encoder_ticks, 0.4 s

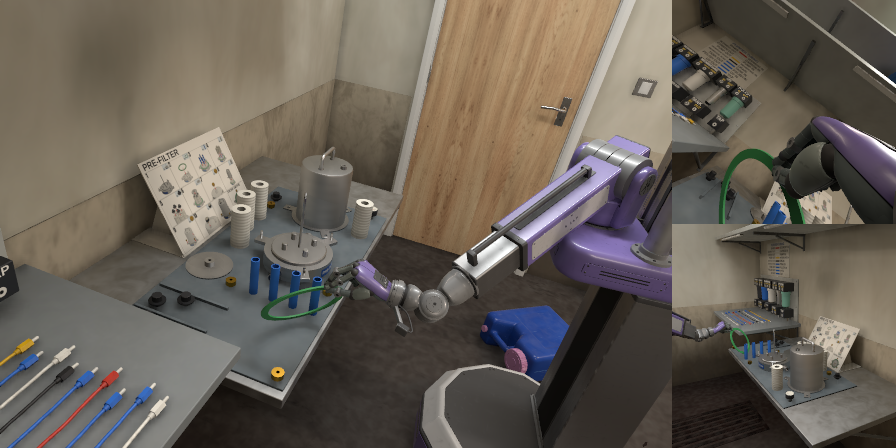R joints -44 62 112 -123 -55 132, 652 383 900, 87 0 -50, 50 0 87, 0, tips 17 42 121, 23 51 120, 8 52 122, -8 28 64, -17 31 57. Torso joints 684. Base. Camera 532 1252 1555, 13 -86 -49, -96 -22 14
1542,2753,112,653,1420,3544,0,17,42,121,23,51,120,8,52,122,-8,28,64,-17,31,57,684,0,0,2048

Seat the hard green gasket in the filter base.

1542,2744,117,647,1414,3554,0,15,57,114,22,46,118,5,42,117,-8,28,63,-16,31,57,706,0,0,2048
